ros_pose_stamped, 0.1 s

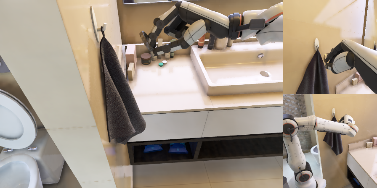R 574 -96 1288, 50 63 -60, 82 -12 56, 3, tips 21 54 176, 34 77 178, 9 79 178, -14 61 80, -31 59 72. Camera 257 294 1572, 52 -52 -68, -74 -68 -4
pose: {position: {x: 0.5742, y: -0.0959, z: 1.2876}, orientation: {x: -0.601, y: -0.661, z: -0.448, w: 0.029}}
gripper: {position: 0.0028}
thumb: {thumb_x: 0.0211, thumb_y: 0.0538, thumb_z: 0.1763}
index: {index_x: 0.0336, index_y: 0.0773, index_z: 0.1780}
middle: {middle_x: 0.0095, middle_y: 0.0786, middle_z: 0.1779}
ring: {ring_x: -0.0141, ring_y: 0.0615, ring_z: 0.0795}
little: {little_x: -0.0311, little_y: 0.0592, little_z: 0.0722}

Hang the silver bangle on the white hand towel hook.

pose: {position: {x: 0.5720, y: -0.0732, z: 1.3220}, orientation: {x: -0.585, y: -0.647, z: -0.487, w: 0.037}}
gripper: {position: 0.0000}
thumb: {thumb_x: 0.0213, thumb_y: 0.0685, thumb_z: 0.1715}
index: {index_x: 0.0326, index_y: 0.0731, index_z: 0.1768}
middle: {middle_x: 0.0085, middle_y: 0.0697, middle_z: 0.1739}
ring: {ring_x: -0.0143, ring_y: 0.0619, ring_z: 0.0792}
little: {little_x: -0.0304, little_y: 0.0588, little_z: 0.0722}
